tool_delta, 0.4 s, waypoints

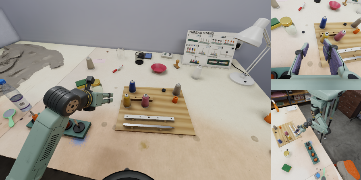R -147 415 403, 23 67 71, 97 -10 -23, 46. Base. Camera 1345, 0 67 74, 100 0 0

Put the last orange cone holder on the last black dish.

R545625568503469503500 B500500500
